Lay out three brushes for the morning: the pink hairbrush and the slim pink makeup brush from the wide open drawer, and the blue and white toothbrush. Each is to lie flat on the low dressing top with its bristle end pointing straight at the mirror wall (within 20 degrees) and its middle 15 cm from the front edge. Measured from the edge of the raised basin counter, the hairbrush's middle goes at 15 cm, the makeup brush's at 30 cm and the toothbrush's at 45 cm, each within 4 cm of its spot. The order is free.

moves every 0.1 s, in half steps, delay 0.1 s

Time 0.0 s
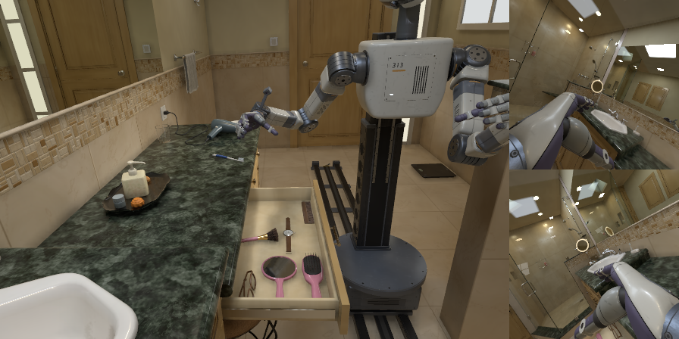C523 R499575505542526413418469452096t515488623i521606624m504606625r487607622l472604602e552598616 L612547421404526510521542588096t515512623i521394624m504394625r487393622l472396602e668599500

hold
R500494500 L500494500
R500482500e500482500 L500482500e500482500
R500470500e502468499 L500470500e501468502
R500468500e503466498 L500468500e500466503
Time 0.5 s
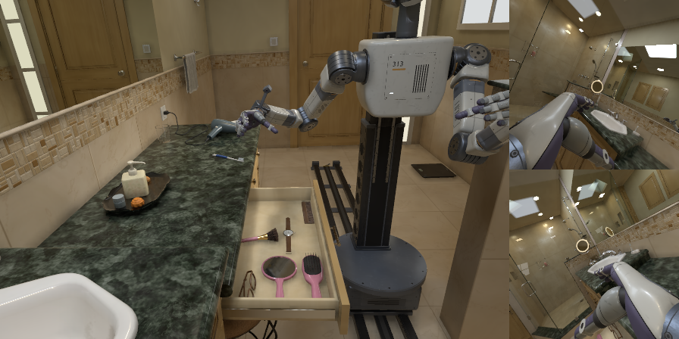C523 R499573505541526413418469452096t515488623i521606624m504606625r487607622l472604602e552597616 L612544421404526510521542588096t515512623i521394624m504394625r487393622l472396602e668598499

R500480500e502480499 L500482500e500480503
L500494500
hold
hold
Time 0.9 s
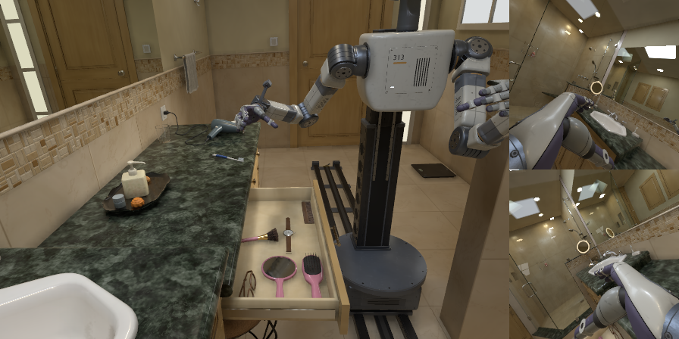C523 R499569505542526413418469452096t515488623i521606624m504606625r487607622l472604602e552592615 L612541421404526510521542588096t515512623i521394624m504394625r487393622l472396602e668593500

hold
hold
B505500495
B514500485
B525500474
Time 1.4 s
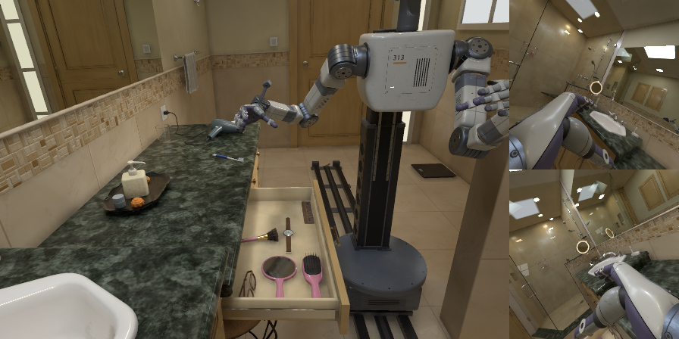C523 R499569506541525412418468453096t515488623i521606624m504606625r487607622l472604602e552592615 L611541421404526511522543588096t515512623i521394624m504394625r487393622l472396602e668593499

B536501464
B545502456
B552503448
B558506442
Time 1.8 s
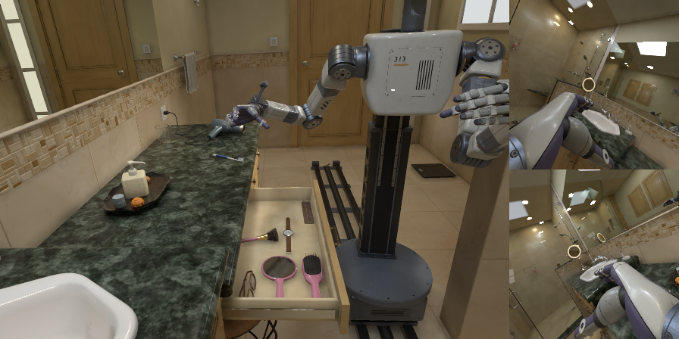C523 R490569505530526408413469463096t515488623i521606624m504606625r487607622l472604602e556592609 L592541407406526522532542585096t515512623i521394624m504394625r487393622l472396602e659593481

R499502498 B561510439
B563513436
B565516434
B563519435
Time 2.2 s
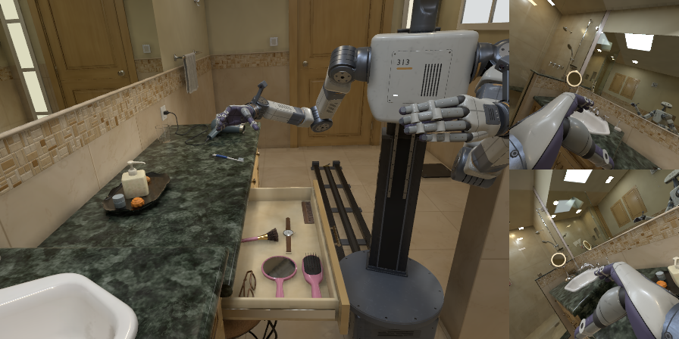C523 R482569506512526404407469480096t515488623i521606624m504606625r487607622l472604602e565592596 L562541390412526540547542577096t515512623i521394624m504394625r487393622l472396602e643593451

B559521438
B552521443
B545521449
B538520456
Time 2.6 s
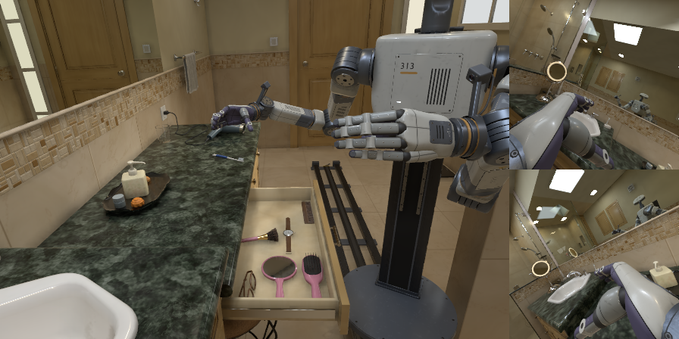C523 R477569507494526404405469497096t515488623i521606624m504606625r487607622l472604602e576592580 L535541378421526555561542567096t515512623i521394624m504394625r487393622l472396602e625593423

B529517466
B521513475
B512508485
hold
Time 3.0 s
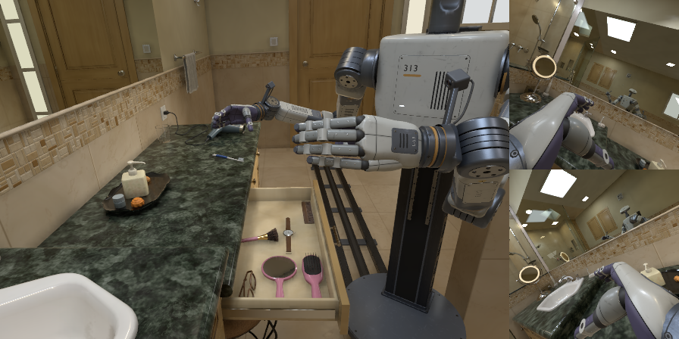C523 R478569507485526405405469507096t515488623i521606624m504606625r487607622l472604602e584592569 L523541374427526563567542561096t515512623i521394624m504394625r487393622l472396602e615593409

hold
hold
hold
hold
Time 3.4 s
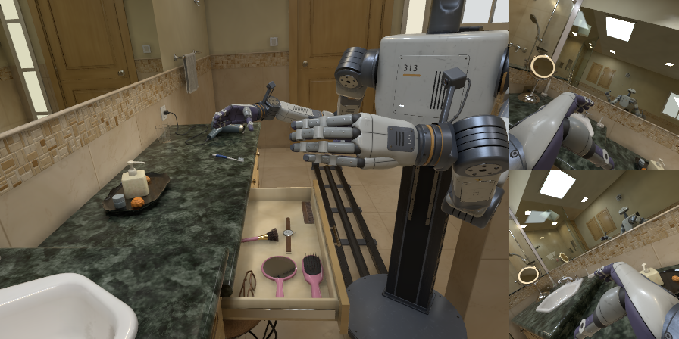C523 R478569509484526405405469507096t515488623i521606624m504606625r487607622l472604602e584592569 L523541375427526563567542561096t515512623i521394624m504394625r487393622l472396602e614593407

hold
hold
hold
hold
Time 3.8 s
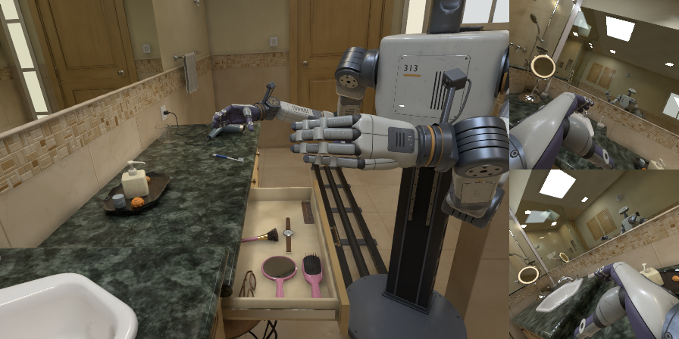C523 R478569508484526405405469507096t515488623i521606624m504606625r487607622l472604602e584592569 L523541375427526563567542561096t515512623i521394624m504394625r487393622l472396602e614593407

Ri499500500m500490500r500497501
Ri497500500m500466493r500476499l501488505
Ri495500500m501445471r501442481l504457504
Ri495500500m502450457r502439455l507437481
Rm502472461r503461449l506449456
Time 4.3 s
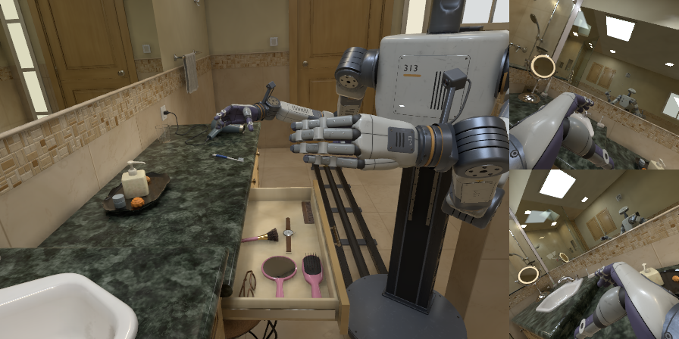C523 R478569508484526405405469507086t515488623i518605624m505572617r487579620l473589608e584592569 L523541375427526563567542561096t515512623i521394624m504394625r487393622l472396602e614593407

Rm501491479r502488463l503476457
Rm501498492l500498474
Rm500500494r500500495l500501494
Rl501500498
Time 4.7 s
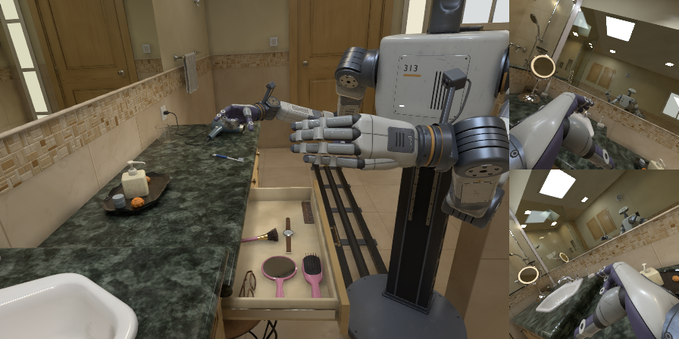C523 R478569508484526405405469507072t515488623i515605624m506544579r490540568l478538563e584592569 L523541375427526563567542561096t515512623i521394624m504394625r487393622l472396602e614593407

Rm500500497r500501499l501500498
hold
hold
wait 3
R503516498509498508500t500510501i500484501
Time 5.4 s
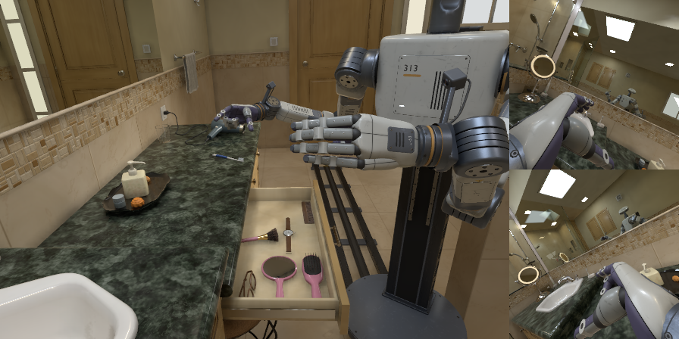C523 R478569508484526405405469507072t515488623i515605624m506544574r490540566l479539560e584592569 L523541375427526563567542561096t515512623i521394624m504394625r487393622l472396602e614593407

R508532494518498514500t500512501i500483498
R510544493525498519500t500513501i500485496
R511548491529496521500t500510497i501486483
R512552493530494523500t500511491i501488485
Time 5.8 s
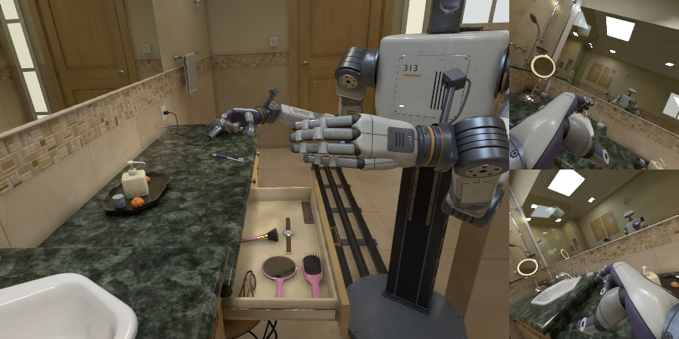C523 R479575507483535408408460502052t515499624i515588622m506544574r490540566l479539560e586594566 L523541375427526563567542561096t515512623i521394624m504394625r487393622l472396602e614593407

R514552492530492523500t501513483i501490489
R511552491530492520500t501510485i501491497
R511552491530492520500t501511490i501495499
R511550491530490520500t501510497i501495500
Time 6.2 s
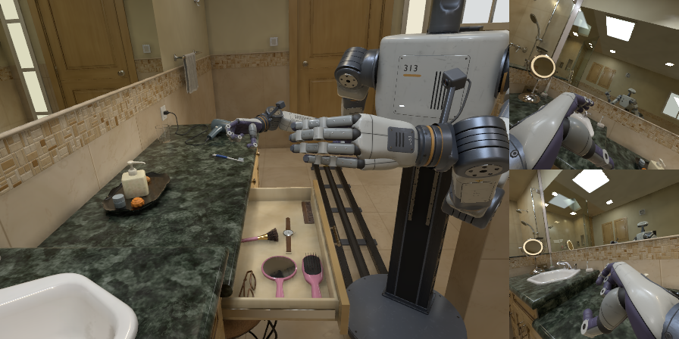C523 R482587506480551417416447487030t516514610i516574608m506544574r490540566l479539560e589597561 L523541375427526563567542561096t515512623i521394624m504394625r487393622l472396602e614593407

R513552490530490520500t499502499i500497499
R513552490530490520500t500506498i501490497m500500498r500500498l500500498
R513552490532488519500t500501500i500499500m500500501r499500500l500500499
R511552491531486517500m500500501r500500501
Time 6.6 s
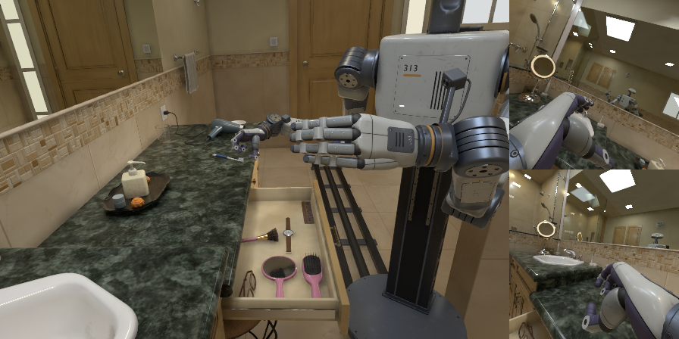C523 R484599504477566428427440468019t516522606i517567607m506544574r490540566l479539560e590599559 L523541375427526563567542561096t515512623i521394624m504394625r487393622l472396602e614593407

R511556491531486517500t500501500i500501501m500500501r500500501
R513558490529486518500t500502500i499502501l500500501
R514556489528484517500e501488517
R514560489528482517500e494478532
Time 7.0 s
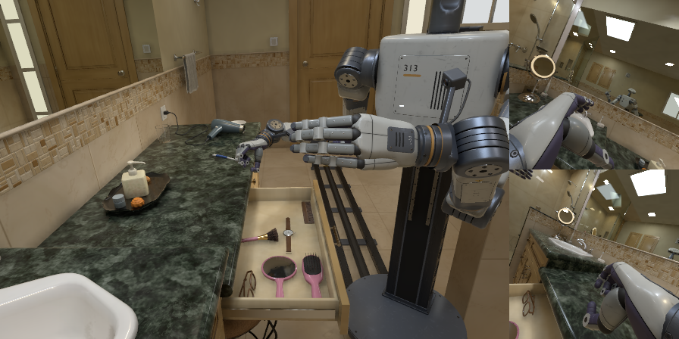C523 R487611503474577442439440448016t517525606i517567607m506544574r490540566l479539559e591599558 L523541375427526563567542561096t515512623i521394624m504394625r487393622l472396602e614593407

R513562490528482517500i500501500e490474536
R513564490528480517500e487478530
R516566491526480518500e488490514
R517568489525478516500e491502502
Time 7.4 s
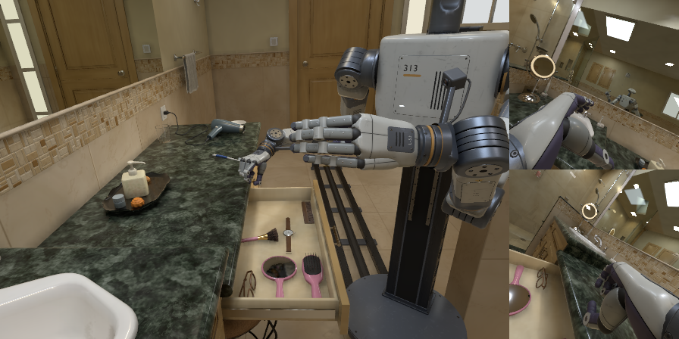C523 R489625501471584455454446429016t517526606i517569608m506544574r490540566l479539560e589595565 L523541375427526563567542561096t515512623i521394624m504394625r487393622l472396602e614593407

R516568488525476516500
R514568489525476516500
R514570489524476515500
R516574491525476513500
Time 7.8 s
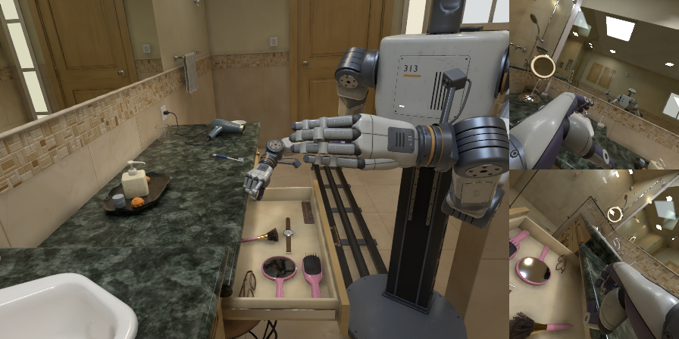C523 R493640499467588466474457414016t517526606i517569608m506544574r490540566l479539560e587596564 L523541375427526563567542561096t515512623i521394624m504394625r487393622l472396602e614593407

R514572489525476513500
R517572489525476513500
R516568491524476512500
R513558490520478510500
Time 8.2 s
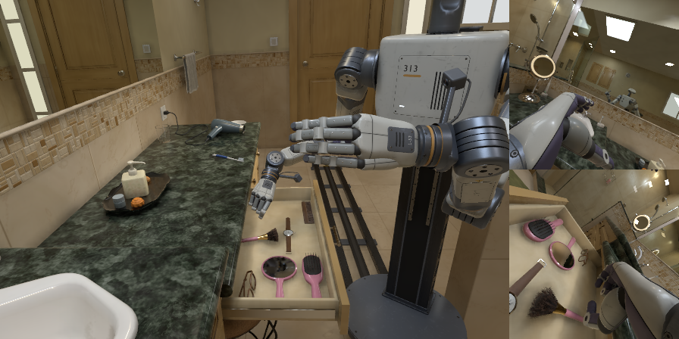C523 R496656497463590476494472404016t517526606i517569608m506544574r490540566l479539560e584597563 L523541375427526563567542561096t515512623i521394624m504394625r487393622l472396602e614593407

R510546493516484508500
R508528497511492504500
hold
R500500500
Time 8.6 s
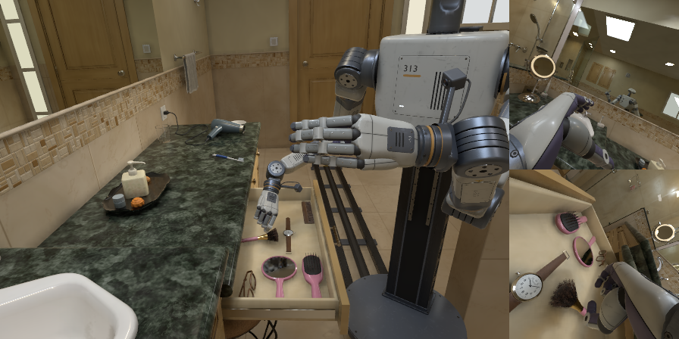C523 R498666496460590483508484402016t517526606i517569608m506544574r490540566l479539560e581599562 L523541375427526563567542561096t515512623i521394624m504394625r487393622l472396602e614593407

hold
hold
R497502502499498498500
R494506505499496498500
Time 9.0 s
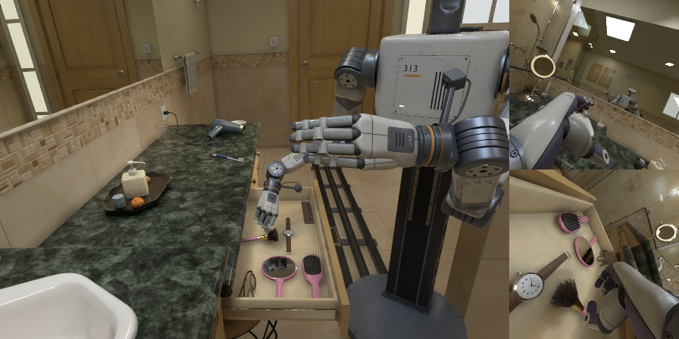C523 R498666496460590483508484402016t517526606i517569608m506544574r490540566l479539560e581599562 L523541375427526563567542561096t515512623i521394624m504394625r487393622l472396602e614593407

R491508504500496500500
R491508504500496500500
R492506506500496500500
R492506506
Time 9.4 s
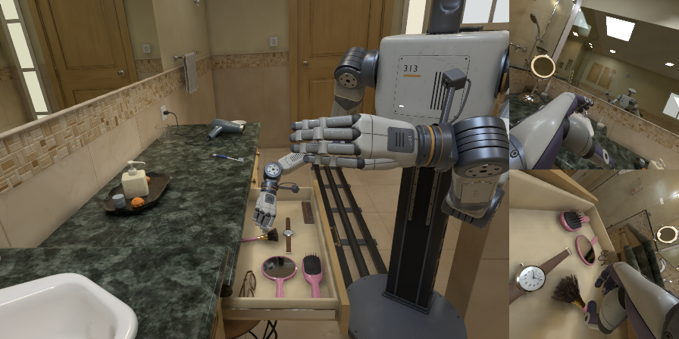C523 R496667497461590481511484402016t517526606i517569608m506544574r490540566l479539560e578599562 L523541375427526563567542561096t515512623i521394624m504394625r487393622l472396602e614593407

R494508505500498500500
R495508504500498500500
R497510502500498500500
R500512500
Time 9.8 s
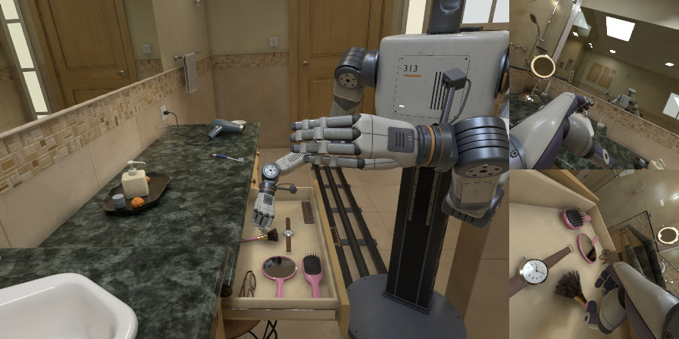C523 R495669498462590480512484402016t517526606i517569608m506544574r490540566l479539560e576599561 L523541375427526563567542561096t515512623i521394624m504394625r487393622l472396602e614593407

R500512500
R500512500
R500512500
R500510500
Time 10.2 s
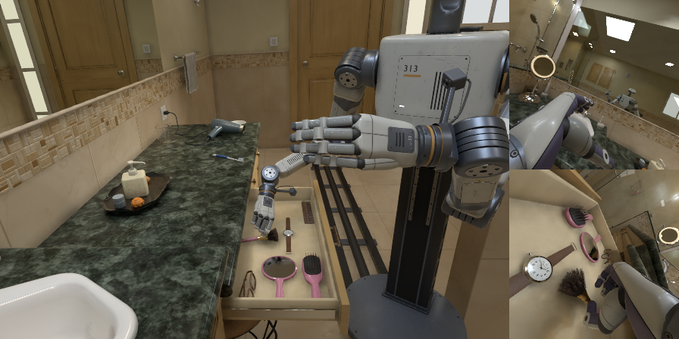C523 R495672498462590480513484402016t517526606i517569608m506544574r490540566l479539560e576600560 L523541375427526563567542561096t515512623i521394624m504394625r487393622l472396602e614593407

R500510500
R500512500
R500512500
R500512500
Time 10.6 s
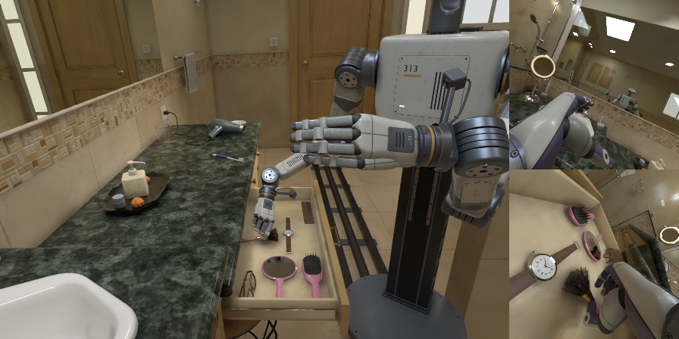C523 R495674498462590480513484402016t517526606i517569608m506544574r490540566l479539560e576601559 L523541375427526563567542561096t515512623i521394624m504394625r487393622l472396602e614593407

R500512500
R500512500
R500512500
R500512500
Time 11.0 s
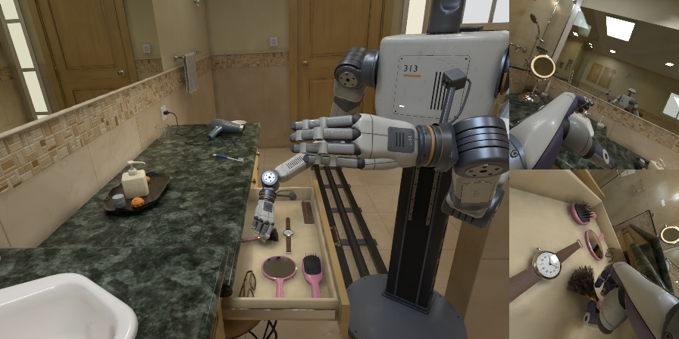C523 R495677498462590480513484402016t517526606i517569608m506544574r490540566l479539560e575602558 L523541375427526563567542561096t515512623i521394624m504394625r487393622l472396602e614593407

R500510500
R502510499
R502512499
R500500500
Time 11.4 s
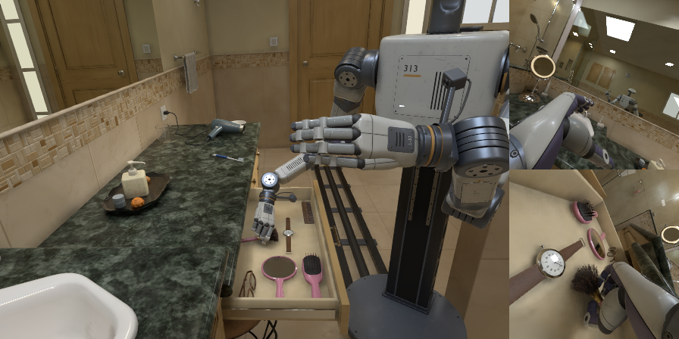C523 R495678498462590480513484402015t516526606i517569608m506544574r490540566l479539560e575603557 L523541375427526563567542561096t515512623i521394624m504394625r487393622l472396602e614593407

R500498500t502499501
hold
hold
hold
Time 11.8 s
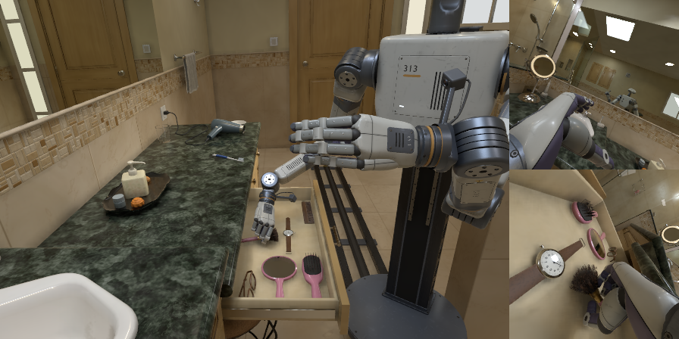C523 R495678498462590480513484402016t517526606i517569608m506544574r490540566l479539560e575602557 L523541375427526563567542561096t515512623i521394624m504394625r487393622l472396602e614593407

Rt500499501
R500500500
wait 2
Rt501505500i501495500
hold
R500500500i500495500
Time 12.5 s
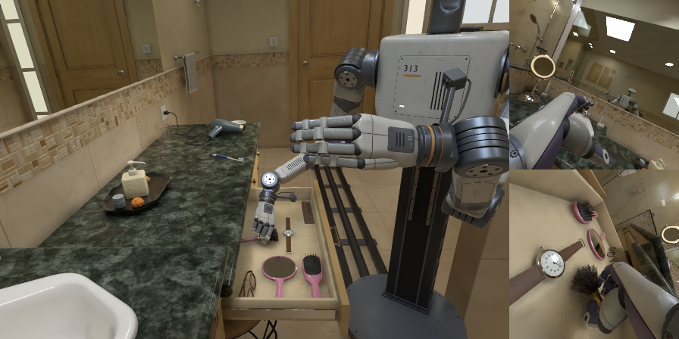C523 R495678498462590480513484402013t517527607i518567608m506544574r490540566l479539560e575602557 L523541375427526563567542561096t515512623i521394624m504394625r487393622l472396602e614593407

Rt500502500i500495500
Ri501495500
Rt500501500i501495500
Rt500499499i500499499
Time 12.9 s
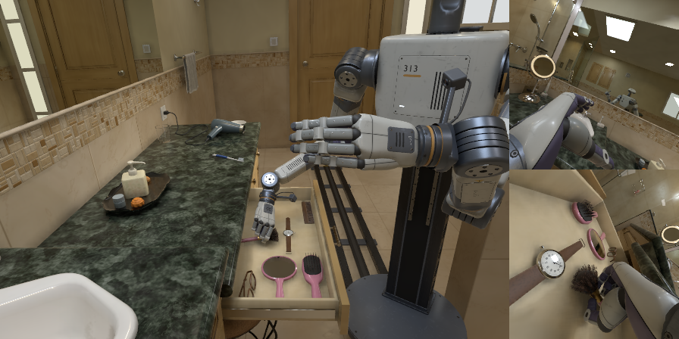C523 R495678498462590480513484402007t518530607i518561608m506543574r490540566l479539560e575602557 L523541375427526563567542561096t515512623i521394624m504394625r487393622l472396602e614593407

Rt500503498i500497498m500500499r500500498l500501498
Rt500507497i501494496m500500497r500500497l501500497
Rt501509497i502492496
R500496500t501508497i502491496m500500497r500500497l501501497
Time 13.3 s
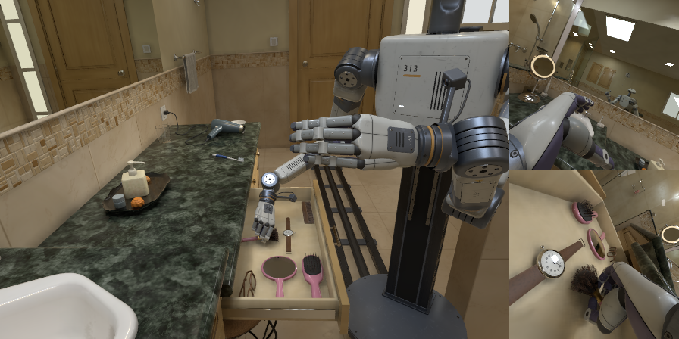C523 R495678498462590480513484402005t518532606i518560607m506544572r490540564l479539558e575602557 L523541375427526563567542561096t515512623i521394624m504394625r487393622l472396602e614593407

R504486499t501508497i501491496m500500497r500500497l501501497
R510476500i501491496m500500497
R522466499t501508497m500500497r500500497l500500498
R536464498m500500497l500500498
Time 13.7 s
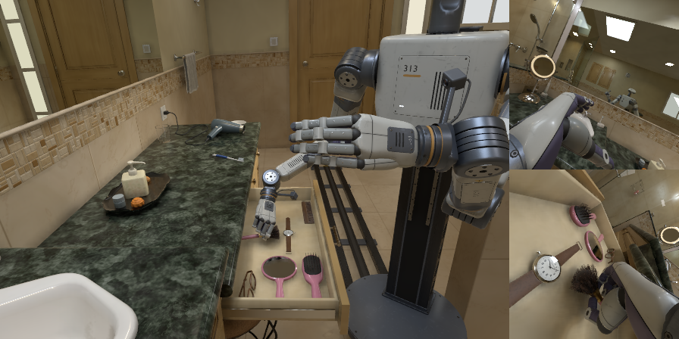C523 R496675498462590480513484402004t518533606i518560608m506544569r490540561l479540555e576601558 L523541375427526563567542561096t515512623i521394624m504394625r487393622l472396602e614593407

R555466496
R566472497m500500497r500501497l500501498
R565478496
R552482496
